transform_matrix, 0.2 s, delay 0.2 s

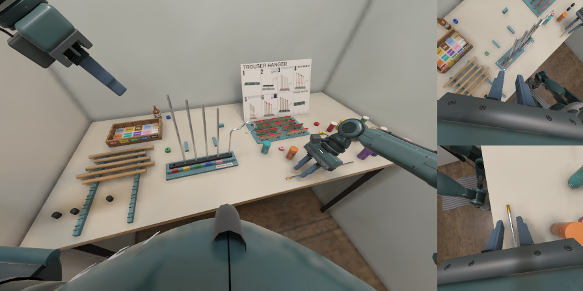R 446 -295 819, -16 48 -87, 95 31 0, 26. L 385 224 1166, 33 -28 -90, -64 -77 0, 24. Base. Head 3 46. Camera 110 4 1289, 70 3 -72, 5 -100 0
right matrix: -0.267 0.951 -0.156 0.446 0.823 0.309 0.476 -0.295 0.501 -0.002 -0.865 0.819; gripper: 0.026
left matrix: 0.692 -0.641 0.333 0.385 -0.578 -0.767 -0.277 0.224 0.433 -0.001 -0.901 1.166; gripper: 0.024
base: 0.000 0.000 0.000
head: 0.049 0.798

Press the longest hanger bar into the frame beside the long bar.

right matrix: -0.267 0.951 -0.155 0.446 0.824 0.308 0.476 -0.293 0.500 0.000 -0.866 0.793
left matrix: 0.692 -0.641 0.333 0.385 -0.578 -0.767 -0.277 0.224 0.433 -0.001 -0.902 1.166
head: 0.052 0.796
